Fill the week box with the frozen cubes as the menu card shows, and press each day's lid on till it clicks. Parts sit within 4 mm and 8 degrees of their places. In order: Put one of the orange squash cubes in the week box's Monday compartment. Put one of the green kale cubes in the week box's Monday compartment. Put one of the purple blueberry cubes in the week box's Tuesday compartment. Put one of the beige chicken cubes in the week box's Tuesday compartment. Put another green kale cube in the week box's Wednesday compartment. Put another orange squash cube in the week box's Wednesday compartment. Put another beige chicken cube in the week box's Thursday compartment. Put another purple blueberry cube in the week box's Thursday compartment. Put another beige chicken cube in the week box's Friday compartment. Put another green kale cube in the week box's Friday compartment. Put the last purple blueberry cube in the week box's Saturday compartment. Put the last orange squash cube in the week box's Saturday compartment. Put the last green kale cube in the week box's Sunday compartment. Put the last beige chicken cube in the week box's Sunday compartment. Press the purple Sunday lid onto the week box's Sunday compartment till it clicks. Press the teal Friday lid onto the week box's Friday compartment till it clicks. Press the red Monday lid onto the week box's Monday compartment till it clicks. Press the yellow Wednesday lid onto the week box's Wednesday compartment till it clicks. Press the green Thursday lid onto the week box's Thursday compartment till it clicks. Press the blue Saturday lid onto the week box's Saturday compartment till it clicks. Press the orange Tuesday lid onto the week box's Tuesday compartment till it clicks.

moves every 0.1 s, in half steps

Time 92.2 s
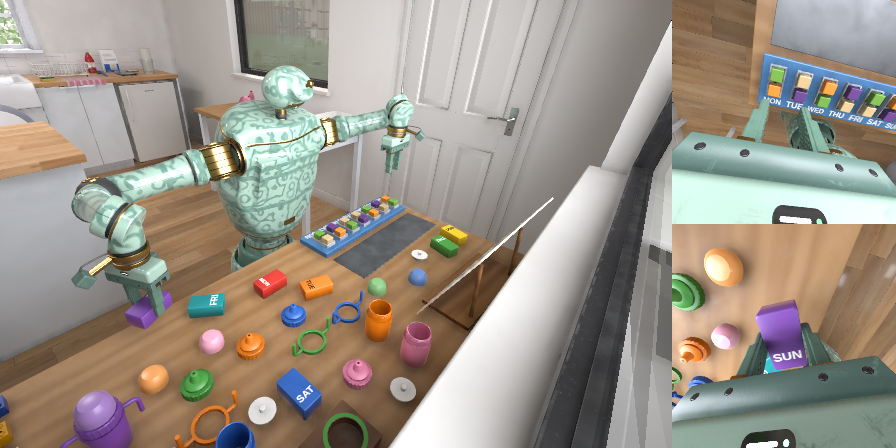C531 R408632376500600499403500525044e359592428 L556610531501600500433501426039e565575600

R580500581503470499500e504500498
R580500581503472499500e508498491 L499498502
R578500580503472499500e515494486
R578500580503470499500
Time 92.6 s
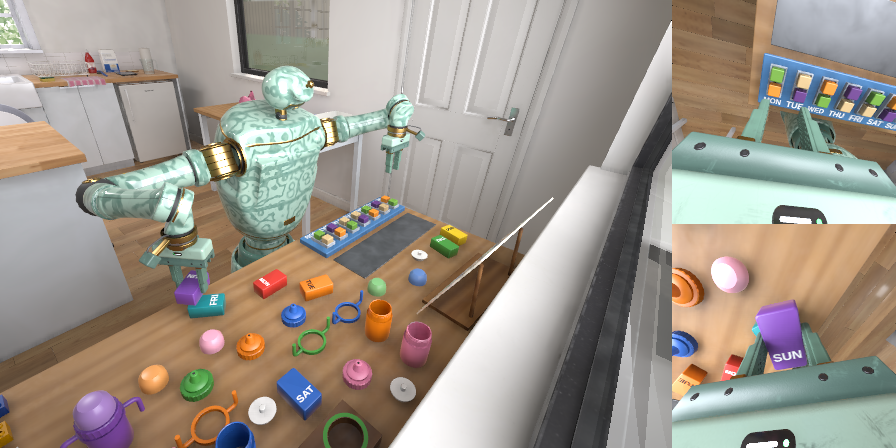C531 R425632394499600499400499504044e361592426 L556610531501600500433501426039e565575600

R580500581501470498500
R579502583501472498500
R577500581501472498500
R578500580503470499500
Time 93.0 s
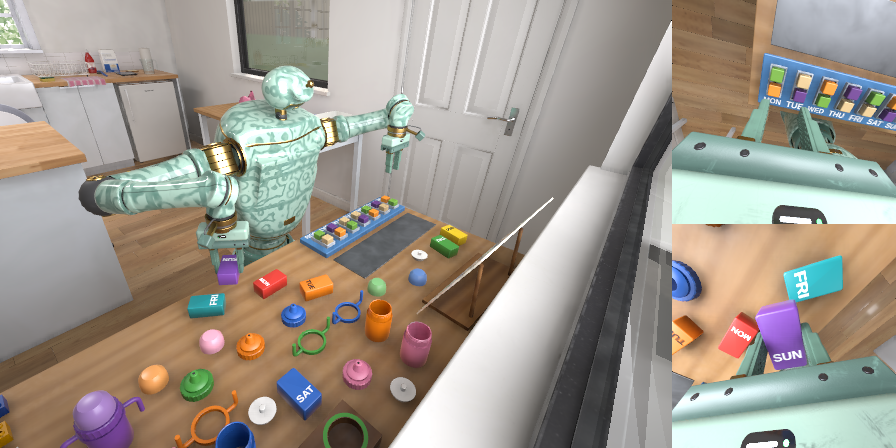C531 R441632411499600499401499483044e368588420 L556610531501600500433501426039e565575600

R580500581503470499500
R579500583501472498500e577464458
R579500583501472498500e587460461
R577498581503470499500e596462465
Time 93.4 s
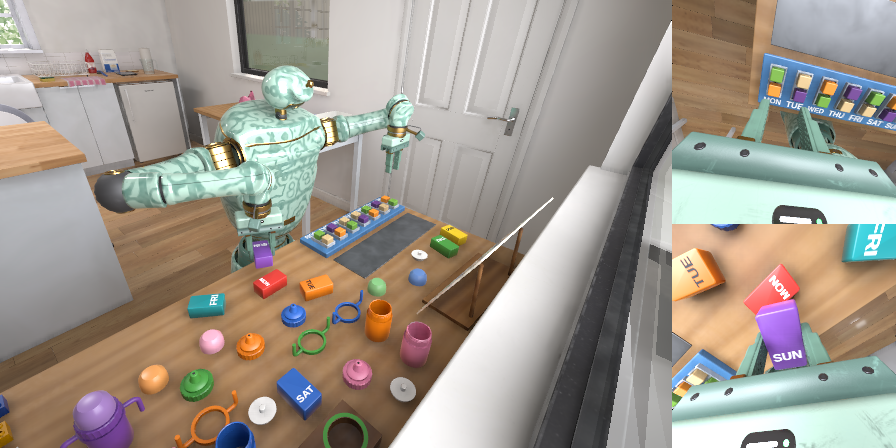C531 R458632428499600499407499462044e385580411 L556610531501600500433501426039e565575600

R577500581503470499500e605468470
R580500581501472498500
R580500581501472498500
R577500581503472499500
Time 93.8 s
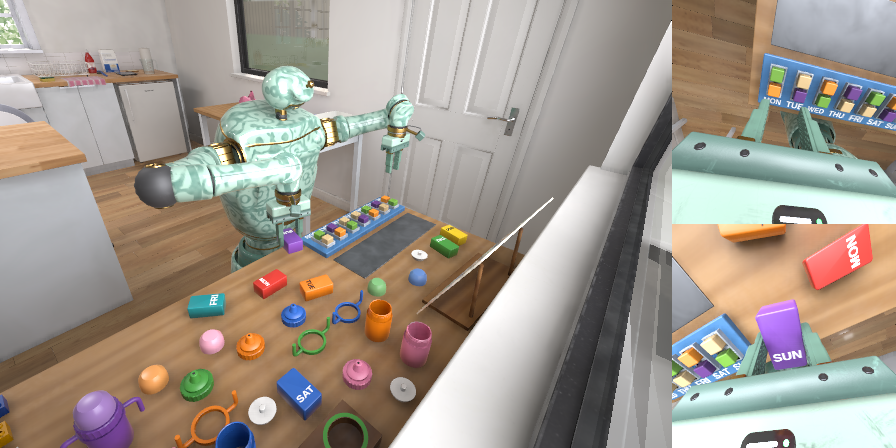C531 R472632443500600499416499446044e410574406 L556610531501600500433501426039e565575600

R577500581503472499500
R579500583503472499500
R575502580501474498500
R565508567501480498500
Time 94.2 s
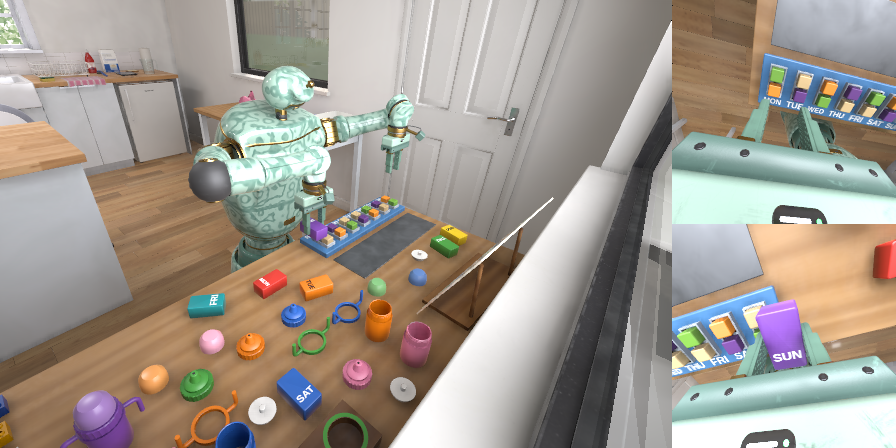C531 R488632460499600499429499430044e436571410 L556610531501600500433501426039e565575600

R549516551501486498500
R526512530
R509504512
hold
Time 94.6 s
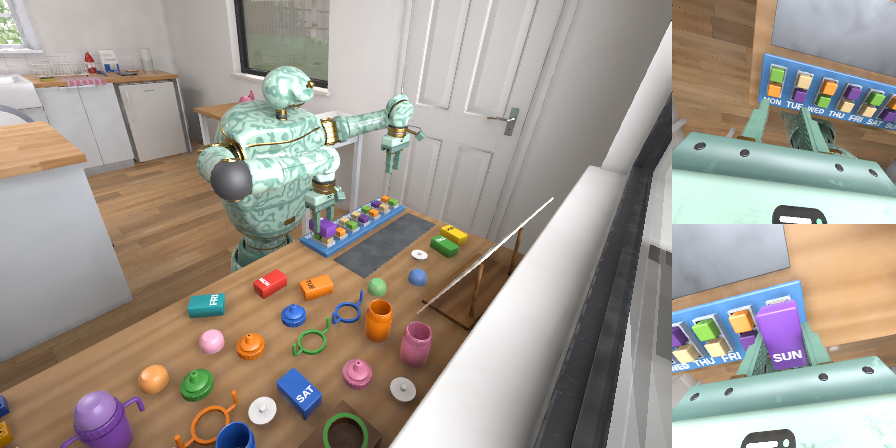C531 R495635467500600500433500426044e446572414 L556610531501600500433501426039e565575600

hold
R500518500
R502534501500498500500
R502536501
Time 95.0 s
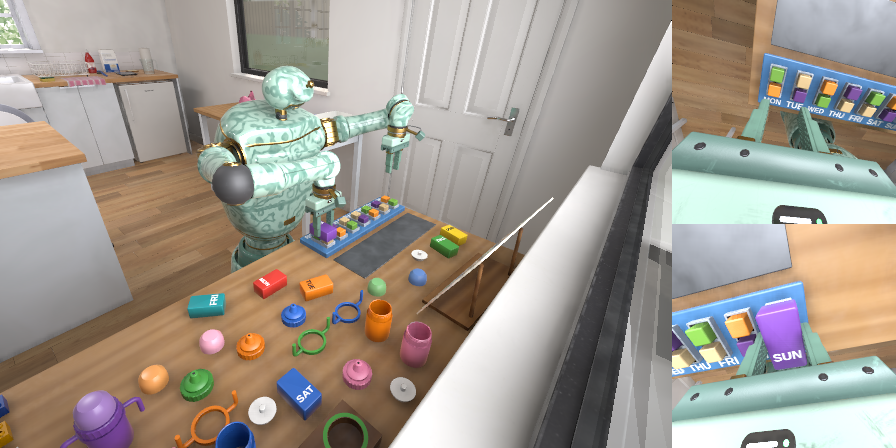C531 R495638467500600500433500425044e447574414 L556610531501600500433500426039e565575600

R500532500
R498526499
R499524502
R497526501
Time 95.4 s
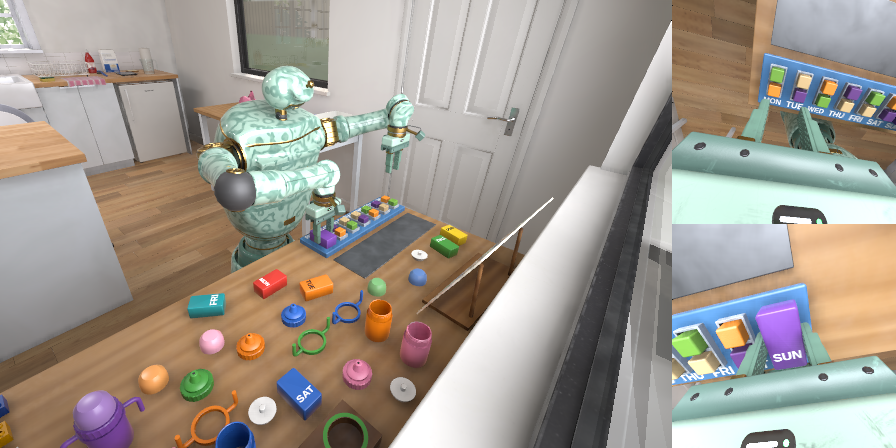C531 R495645467500600500433500425044e448578413 L556610531501600500433501426039e565575600

R500524500500500500500
R498526499
hold
hold
hold
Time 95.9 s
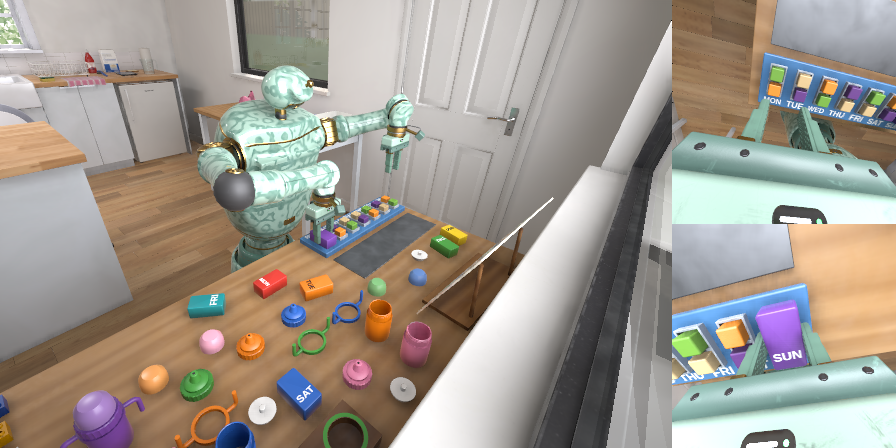C531 R495645467501600500433501425044e448578413 L556610532501600500433500426039e565575600

R498512499
R498502499
R498498499
R498498499499500502510
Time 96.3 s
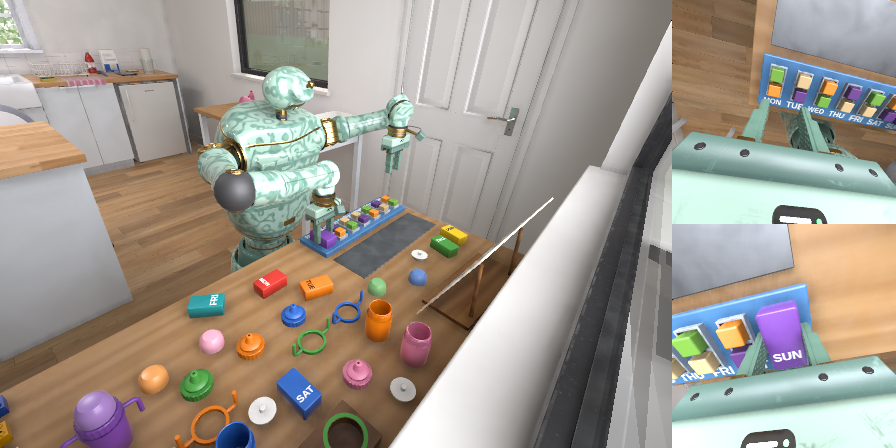C531 R495645467501600501433501425044e448578413 L556610531501600500433500426039e565576600

R498498499499500502507
hold
R499498502
hold
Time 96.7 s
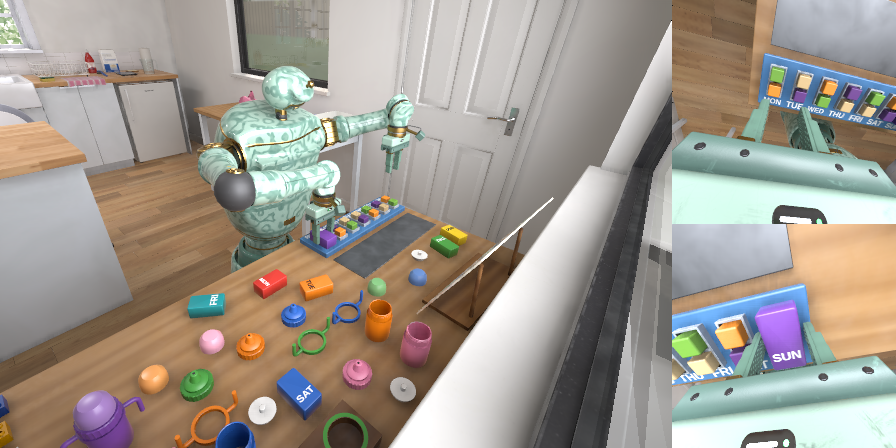C531 R495645467500600500433500425051e448578413 L556610531501600500433501426039e565575600

hold
R500496500
R498474499
R491452495500504500500
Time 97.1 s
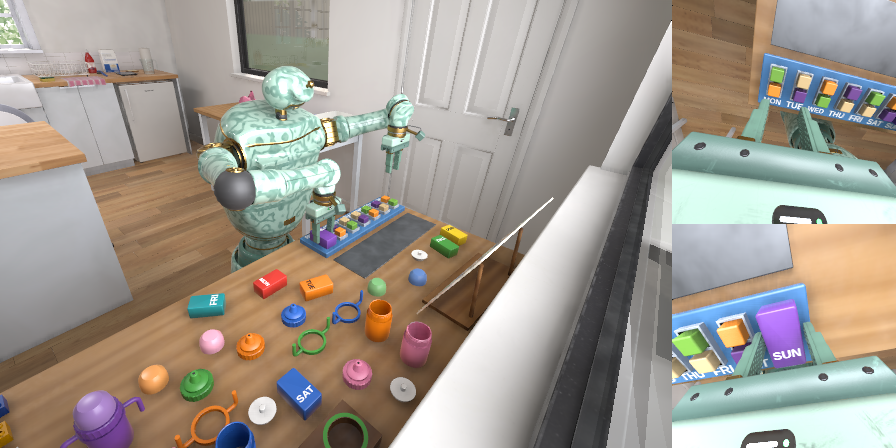C531 R495644467500600500433500425051e447576413 L556610531501600500433501426039e565575600

R467456469500520500500
R443474440500538500500
R428490426500556500500
R424496424500566500506
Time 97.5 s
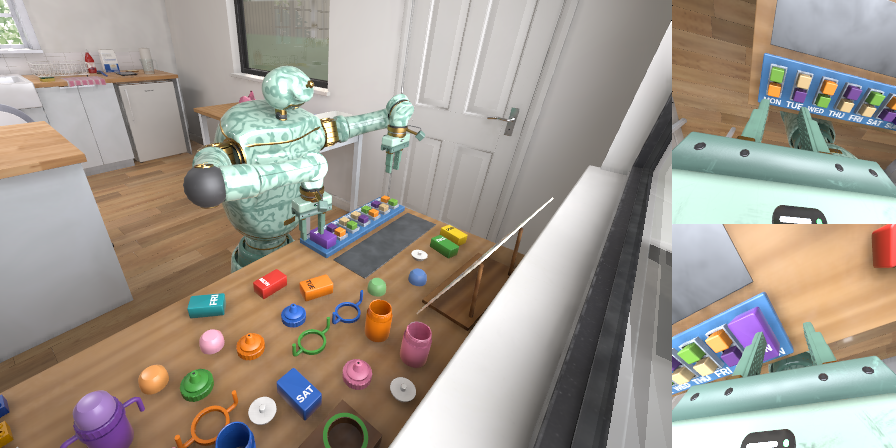C531 R487636458500600500420500440051e431574408 L556610531501600500433500426039e565575600

R424500424500572500500
R424500424500574500500
R424500424499572502500
R425500422499572502500
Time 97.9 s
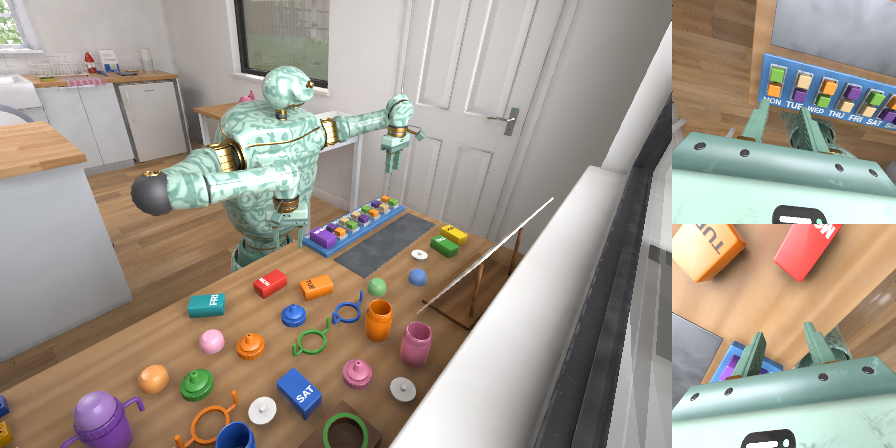C531 R469636439501600500400501495057e404578406 L556610531501600500433500426039e565575600

R425500422499574502500
R423500423499574502500
R423502423499572502500
R425502422500572500500
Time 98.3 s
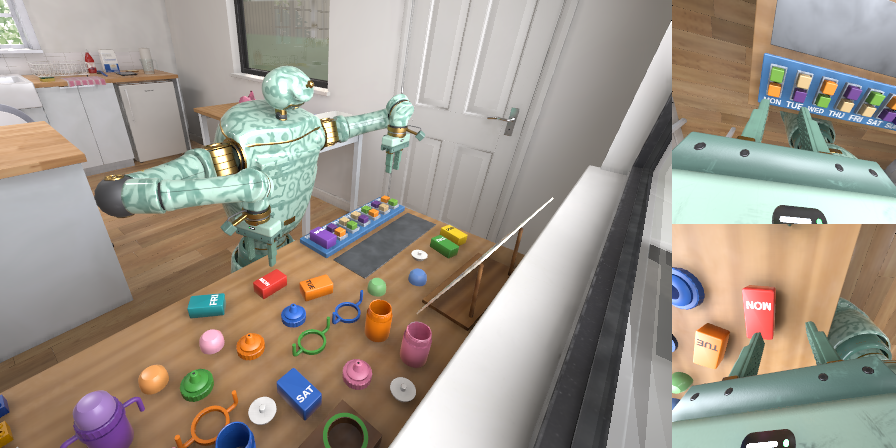C531 R454636423500600500412500548057e382584412 L556610531501600500433500426039e565575600

R425500422500572500500
R424502421499572502500
R424506421499574502500
R428512426499572502500
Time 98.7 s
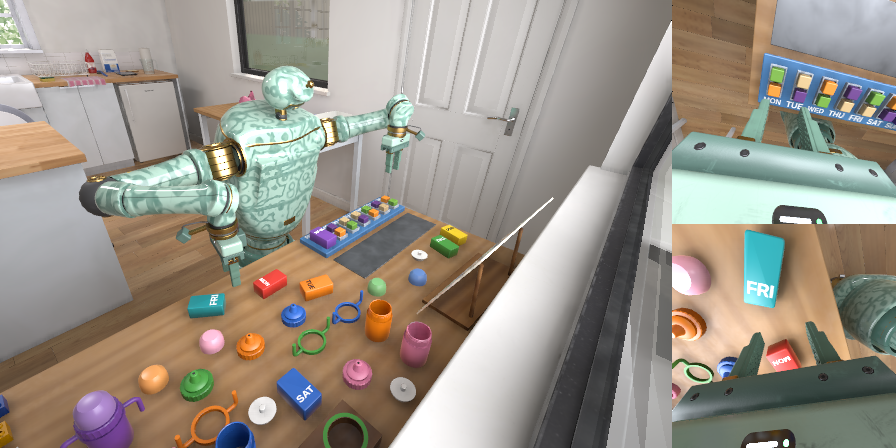C531 R438636406501600500449500586057e367589421 L556610531501600500433500426039e565575600

R443524440499560502500
R459530459499544502500
R478522478499524502500
hold
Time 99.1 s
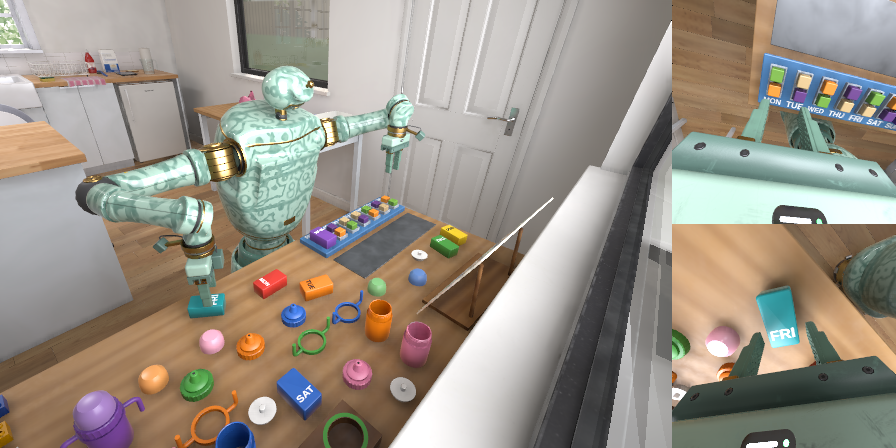C531 R429641396500600500480500598057e362590425 L556610531501600500433500426039e565575600

hold
hold
hold
R488504497500502500500
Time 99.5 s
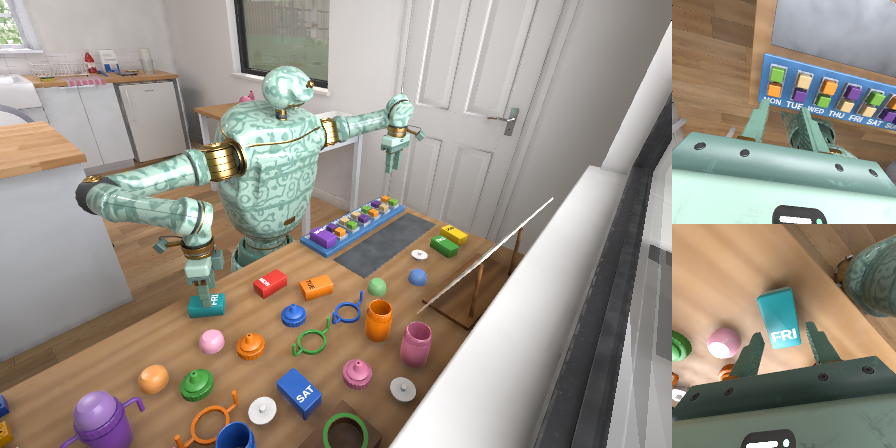C531 R429642396500600500481500598057e362590424 L556610531501600500433501426039e565575600

R480510495
R486516496500502500500
R496520500
R500528500
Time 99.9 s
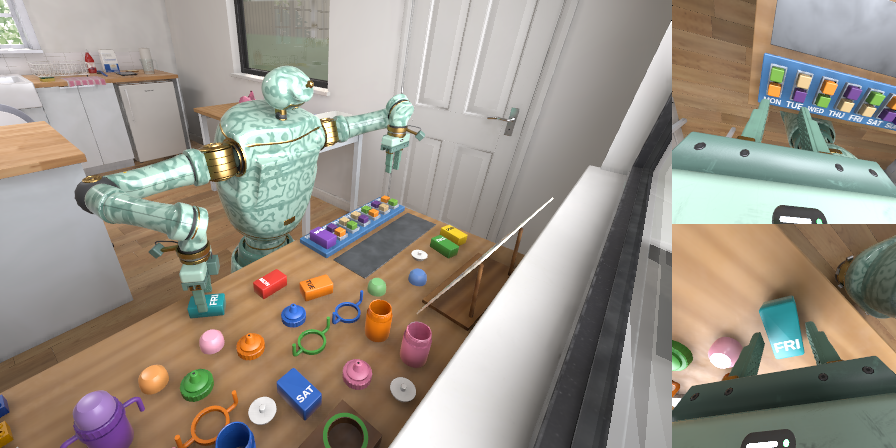C531 R426644395500600500482500598057e361591426 L556610531501600500433501426039e565575600

R500532500
R499522502e500508500
R499508502500500500477
R500500500
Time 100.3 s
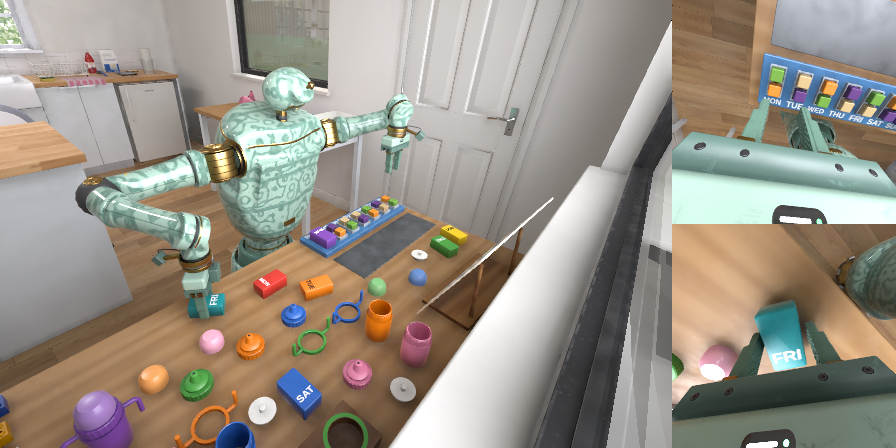C531 R426650395500600500482500598057e361592426 L556610531501600500433501426039e566576600

hold
hold
hold
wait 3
R499494502
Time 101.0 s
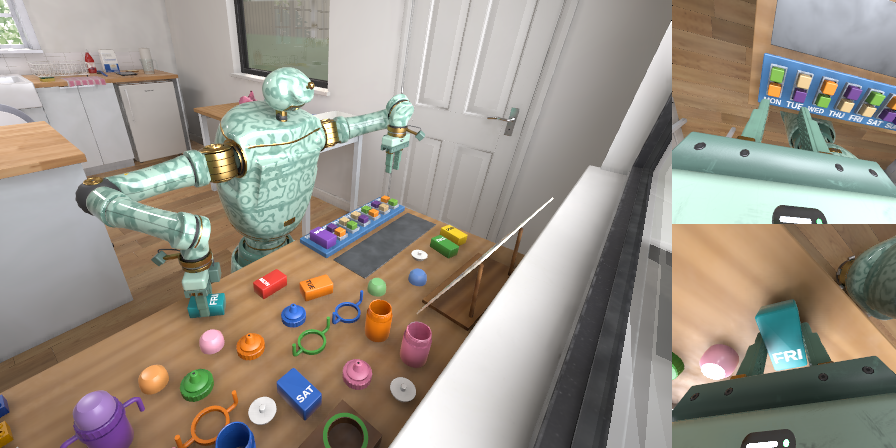C531 R426650395500600500482500598044e361592426 L556610531501600500433501426039e566576600

R499470502
R502444504498498499500
R518430520500492500500
R537430539500482500500
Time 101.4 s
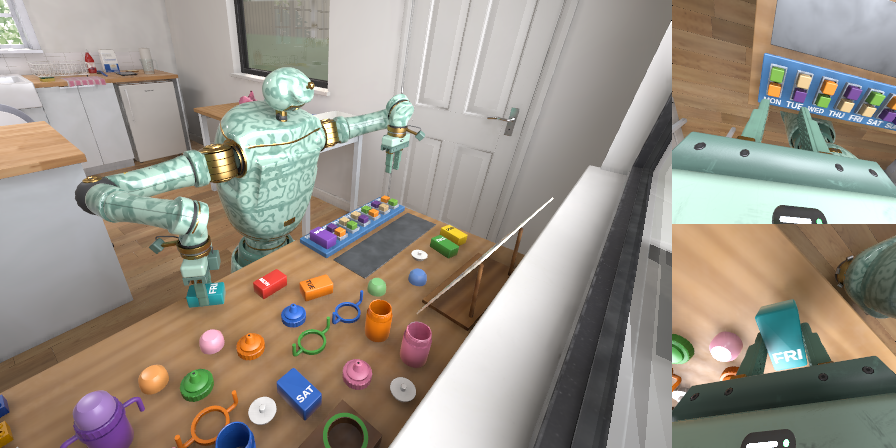C531 R428640397500600500480500598044e361591425 L556610531501600500433501426039e566576600

R556450557500466500500
R569472572502454501500
R573488577502448501500e553478459
R575496578500444500500e560474459
